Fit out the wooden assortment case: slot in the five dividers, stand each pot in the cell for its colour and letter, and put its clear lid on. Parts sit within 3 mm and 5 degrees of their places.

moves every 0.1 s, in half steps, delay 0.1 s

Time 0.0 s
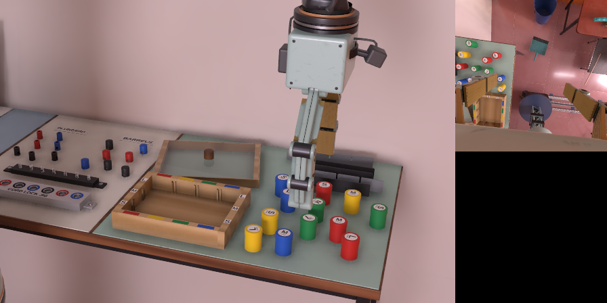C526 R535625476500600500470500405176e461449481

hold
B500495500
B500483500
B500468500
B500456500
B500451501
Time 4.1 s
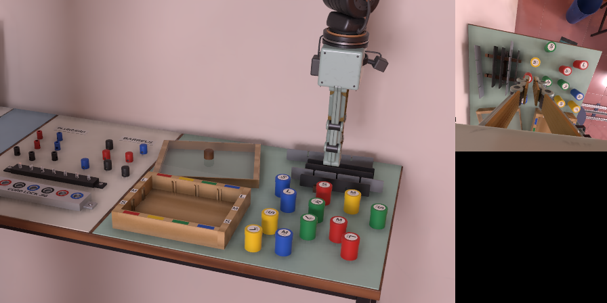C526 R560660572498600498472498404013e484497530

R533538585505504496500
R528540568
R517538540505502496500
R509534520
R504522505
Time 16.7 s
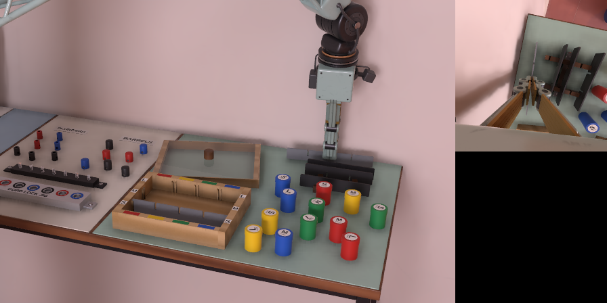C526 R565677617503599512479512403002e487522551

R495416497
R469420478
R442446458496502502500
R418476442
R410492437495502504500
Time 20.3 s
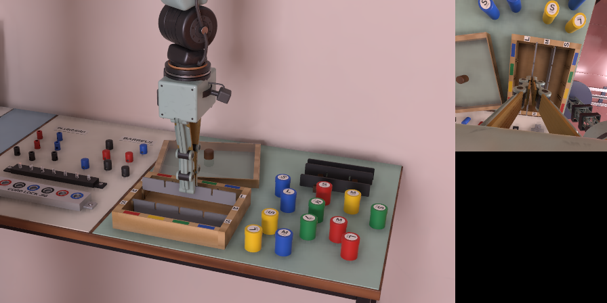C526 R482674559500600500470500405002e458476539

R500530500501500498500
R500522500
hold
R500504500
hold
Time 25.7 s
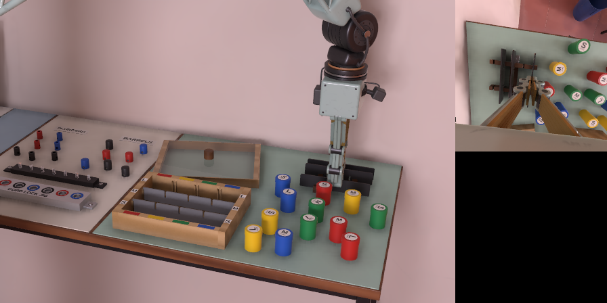C526 R564678580500600500470500405002e490512537

R500436500
R494420498500496500500
R469428492499484502500
R443456485499472502500
R428482482499464502500
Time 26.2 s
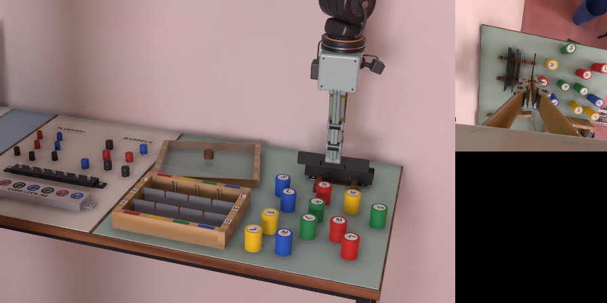C526 R558662579501600500480501402002e482498534

R424492482499462502500
R422500481498460503500
R422502481498460503500
R422500481498462503500
R422502481498462503500
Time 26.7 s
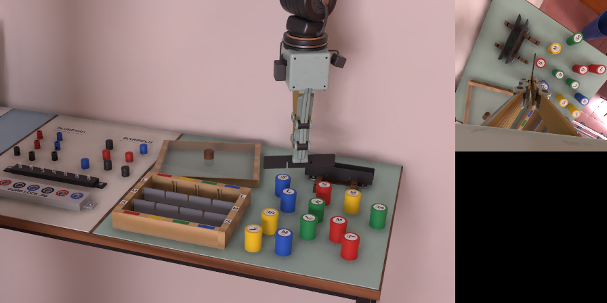C526 R538661574502600501515500401002e473486533

R422500481498460503500
R424500482498460503500
R424500482498462503500
R424502482498462503500
R423500479500462504500
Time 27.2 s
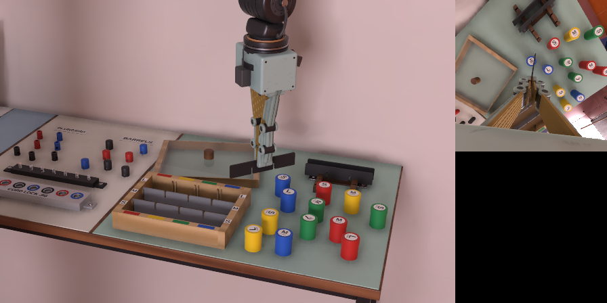C526 R518662569502600500548499412002e465477533

R423498479500462504500
R422500481498460503500
R423500483498460503500
R424500482499462502500
R425500480499462502500
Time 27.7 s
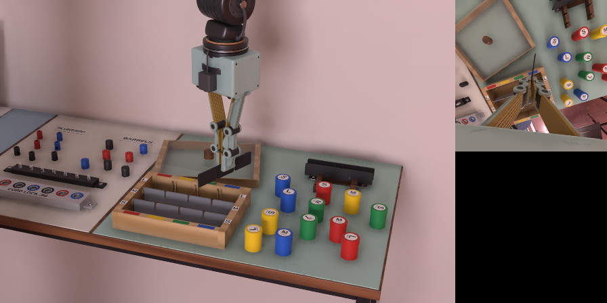C526 R498661564502600500576499435002e456470533

R422500481498462503500
R424502482498462503500
R424500482500462504500
R422500481500464504500
R425502480498476503500
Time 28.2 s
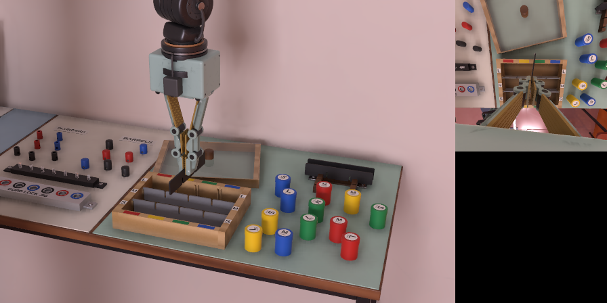C526 R478662559501600501593499464002e448465534

R431506482499486502500
R453516489
R478526493
R497524498
R500514500
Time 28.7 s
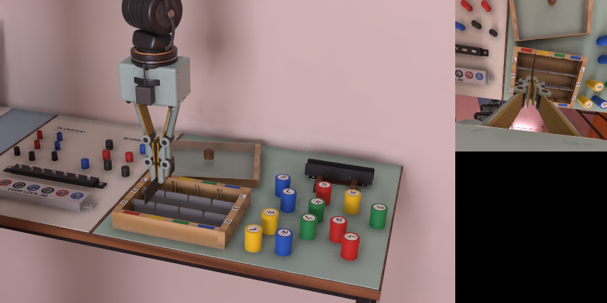C526 R468666557501600500595499470002e447466538

R500506500
R500504500
R500502500
hold
hold
R500506500499500502500
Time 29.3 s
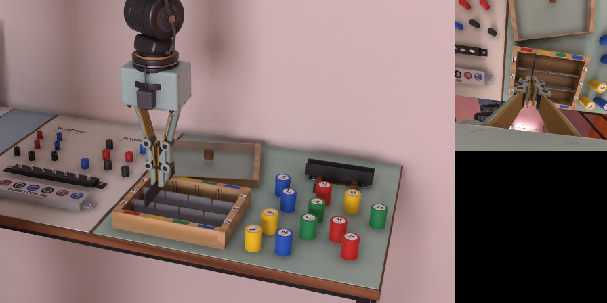C526 R468667557501600500595500470002e447467538

R499512502
R501520503
R502520501
R500522500
R498524499
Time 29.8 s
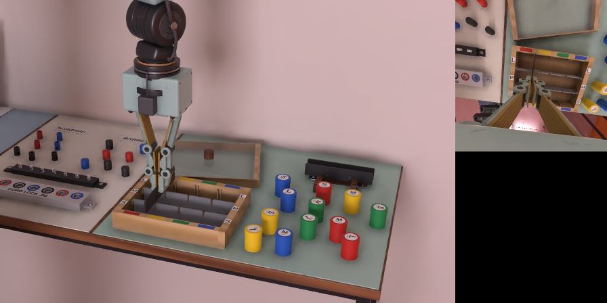C526 R468671557500600500595500470002e450471541

R500528500
R500532500
R500528500
R500520500
R500510500
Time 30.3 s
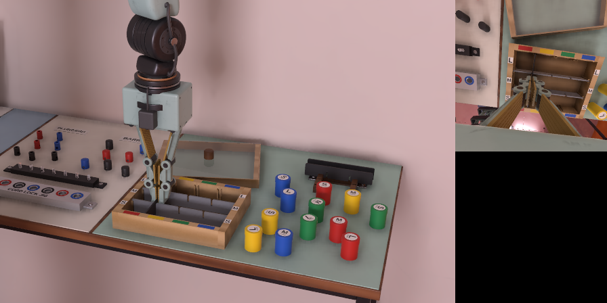C526 R468678557500600500595500470002e454477545

hold
hold
R500502500500500500510
R500502500500500500506
hold
hold
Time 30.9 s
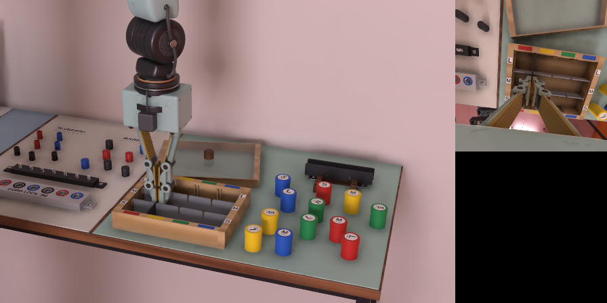C526 R468679557500600500595500470012e455477545

R500498500
R500486500
R502470501500502500500
R511446505500506500500
R525432509500512500500
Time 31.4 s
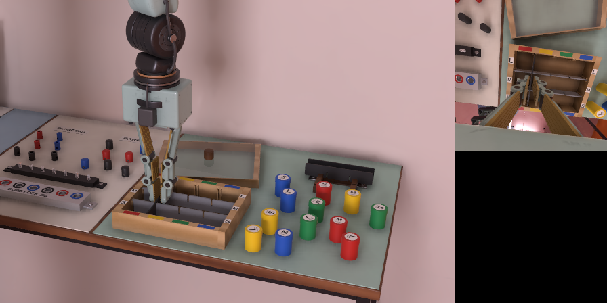C526 R468673557500600500595500468012e451472542

R549450517499522502500
R567480525499532502500
R580500530499538502500
R580500530500540500500
R581500529501538498500
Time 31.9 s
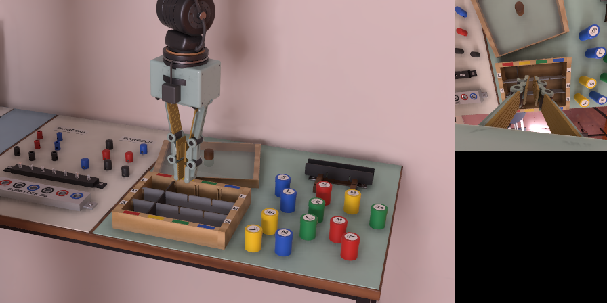C526 R485666563499600500582501443012e454471537

R581502529499538497500
R581500529499538497500
R580500530500538496500
R580502528502538497500
R579500529502538497500
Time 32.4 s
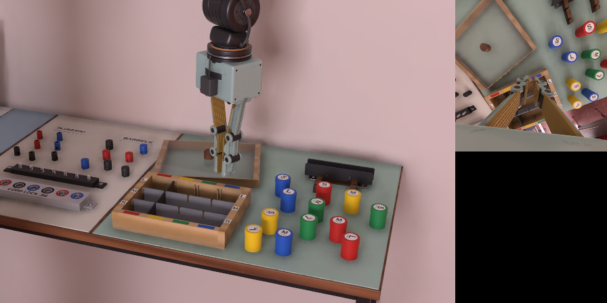C526 R506666571498600499558500419012e462478537

R581502529500538496500
R579500529500538496500
R579500529502538497500
R580502528502538497500
R580502528500538496500
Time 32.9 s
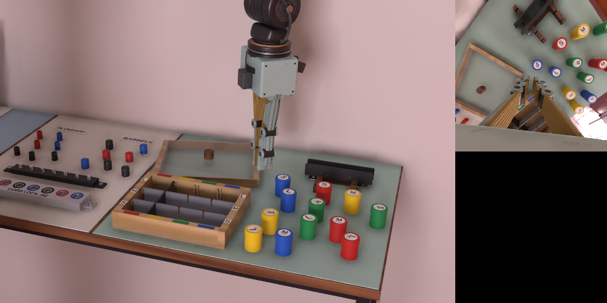C526 R526666578498600500527500404012e470487538

R579502529500536496500
R580500530502536497500
R580502530502538497500
R579502529502538497500
R579502529500538496500
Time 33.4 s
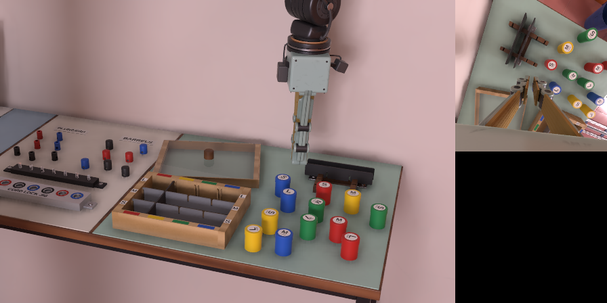C526 R547666586498600499493499400012e479498540

R580502530500536496500
R580502530502534497500
R573508528502522497500
R564514522502510497500
R540524516
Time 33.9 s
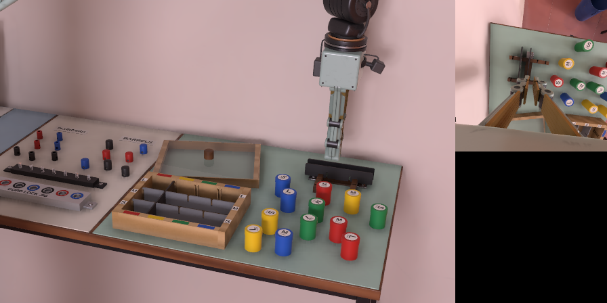C526 R566667593498600499470499405012e488513542

R517530506
R502522501
R498510499
R500502500
hold
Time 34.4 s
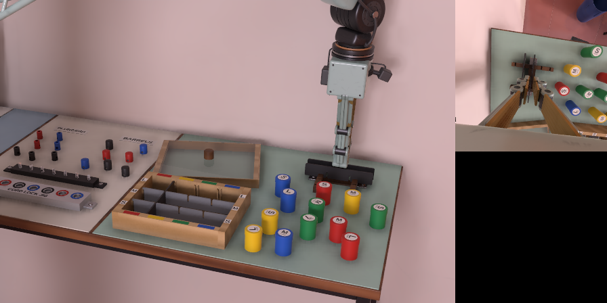C526 R568672594499600500470500405012e489516543

hold
hold
R498508499
R497516501
R497526501
R497528501
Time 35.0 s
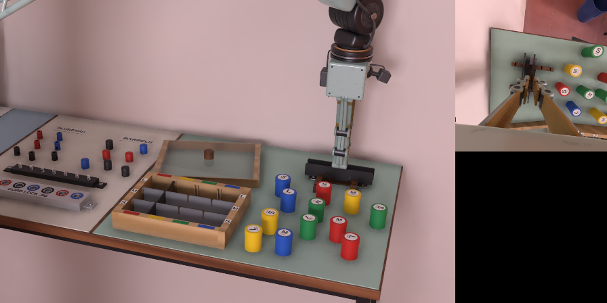C526 R568674594500600500470500405012e490518543

R498524499
R500514500
R500506500
hold
R500500500500500500488
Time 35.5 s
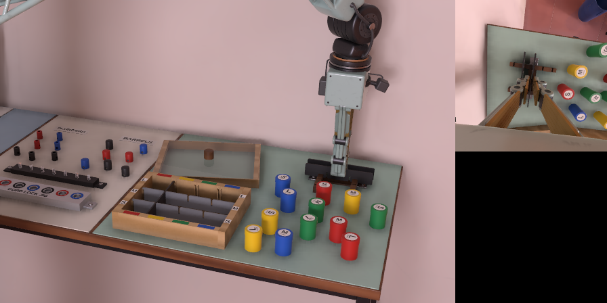C526 R568678594500600500470500405012e490520544

R500500500
hold
hold
hold
hold
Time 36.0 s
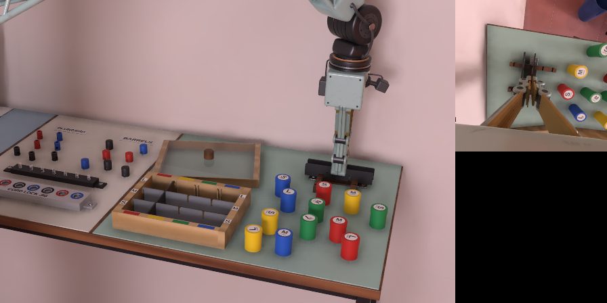C526 R568678594500600500470500405002e490520544

R500486500
R500468500
R498436499
R495418497500498500500
R473428487500486500500
R450456477499472502500
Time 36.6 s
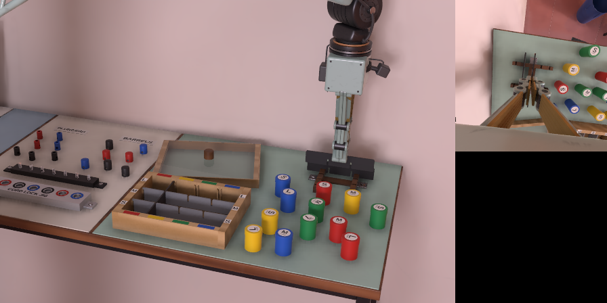C526 R567665593501600501471501404002e486508541

R434484469499462502500
R431492467498460503500
R429500466498462503500
R431500467498462503500
R429500466498460503500
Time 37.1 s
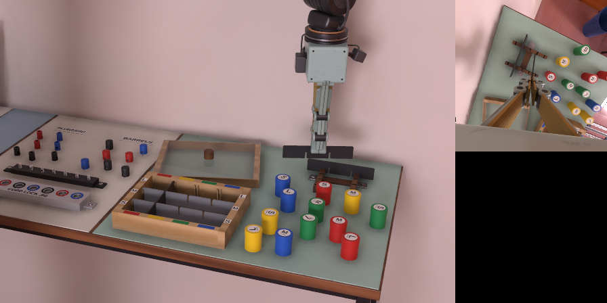C526 R550661585501600501504501400002e477494537

R429500466498460503500
R428500468498462503500
R430498469498462503500
R431500467498462503500
R431502467498460503500
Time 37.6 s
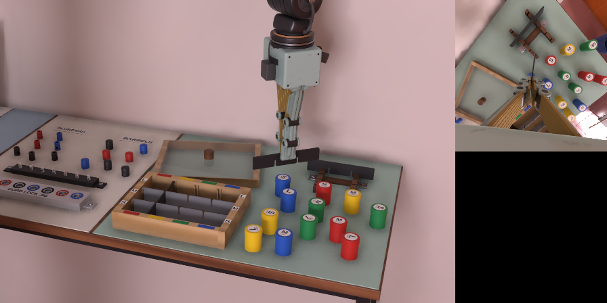C526 R532661577501600501539500408002e469483534

R431500467498460503500
R431498467498462503500
R431500467498462503500
R431500467499462502500
R431500467499462502500
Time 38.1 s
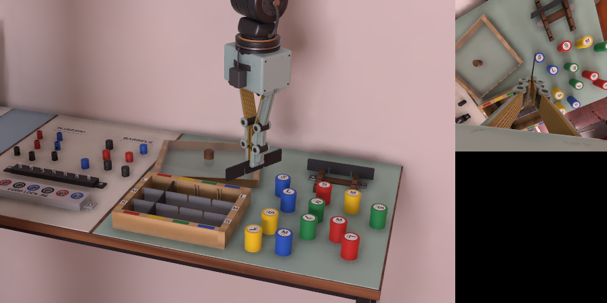C526 R514661568501600501568500427002e462475532

R429498466498462503500
R429500466498460503500
R431500467498460503500
R431500467498462503500
R431500467498466503500
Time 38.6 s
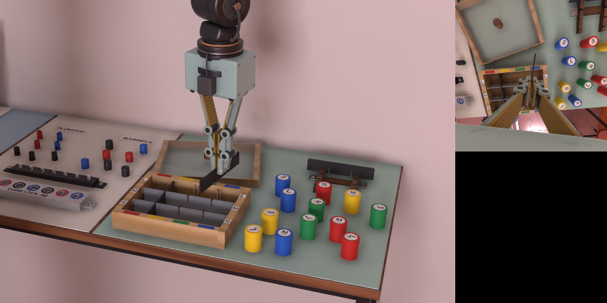C526 R495661560501600501589499455002e455468530

R432502468499476502500
R436506470499486502500
R456518479
R480526490
R497524498
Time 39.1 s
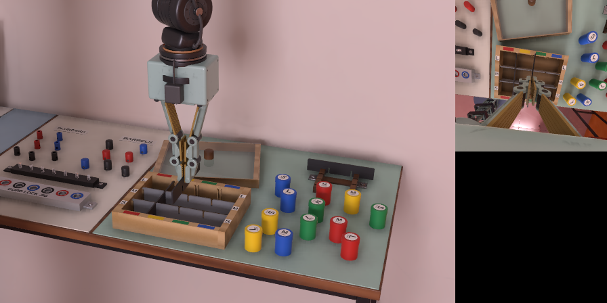C526 R481663553501600501595499470002e453467531

R500516500
R500506500
hold
hold
R500500500
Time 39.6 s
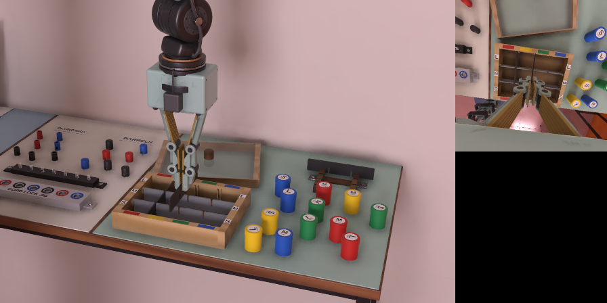C526 R480666553500600500595500470002e454469532

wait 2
R499506502
R499512502
R499518502
R500520500
R500522500
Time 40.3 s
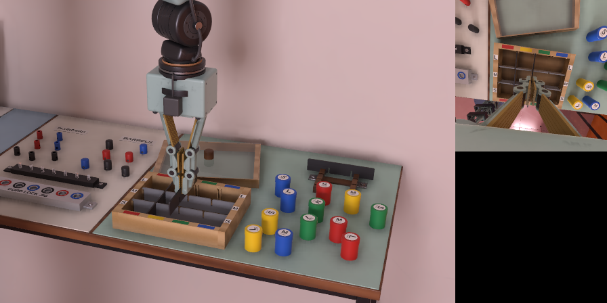C526 R480670553500600500595500470002e456471534

R500524500
R500528500
R500534500
R500530500
R500522500
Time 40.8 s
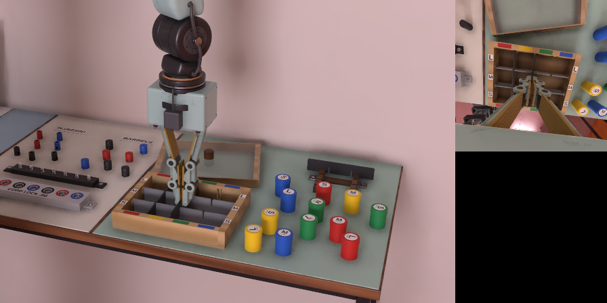C526 R480677553500600500595500470002e461477538

hold
R500504500
hold
hold
R500500500500500500510
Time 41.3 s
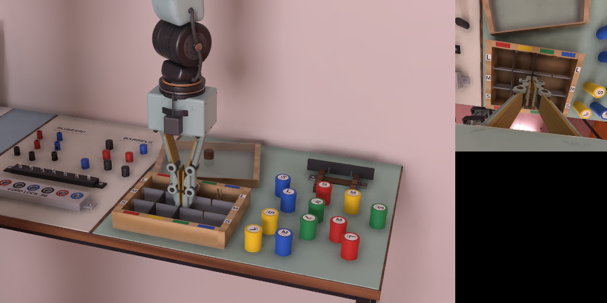C526 R480678553500600500595500470002e461478538

R500500500500500500506
hold
hold
R500498500
R500486500
